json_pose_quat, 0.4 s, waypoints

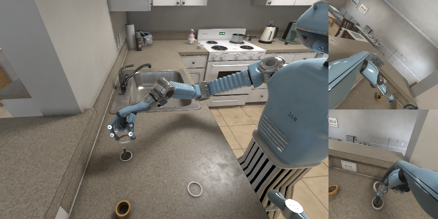R 714 -18 121, 5 50 -86, 100 1 6, 21, tips 17 54 128, 17 115 127, 6 69 76, -9 63 64, -21 62 56. L 484 358 328, 49 -86 -16, -86 -50 5, 108, tips 16 -23 126, 25 -155 127, 7 -155 127, -11 -156 122, -28 -156 103. Camera 595 399 557, -7 -79 -60, -100 9 0
{"right": {"position": [0.714, -0.018, 0.121], "rotation": [0.164, -0.674, -0.690, -0.205], "gripper": 0.021, "thumb": [0.017, 0.054, 0.128], "index": [0.017, 0.115, 0.127], "middle": [0.006, 0.069, 0.076], "ring": [-0.009, 0.063, 0.064], "little": [-0.021, 0.062, 0.056]}, "left": {"position": [0.484, 0.358, 0.328], "rotation": [0.338, 0.668, -0.368, 0.551], "gripper": 0.108, "thumb": [0.016, -0.023, 0.126], "index": [0.025, -0.155, 0.127], "middle": [0.007, -0.155, 0.127], "ring": [-0.011, -0.156, 0.122], "little": [-0.028, -0.156, 0.103]}}

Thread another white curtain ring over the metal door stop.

{"right": {"position": [0.723, -0.015, 0.110], "rotation": [0.159, -0.677, -0.688, -0.208], "gripper": 0.007, "thumb": [0.016, 0.056, 0.128], "index": [0.017, 0.112, 0.127], "middle": [0.008, 0.068, 0.074], "ring": [-0.009, 0.064, 0.063], "little": [-0.020, 0.061, 0.056]}, "left": {"position": [0.484, 0.357, 0.328]}}
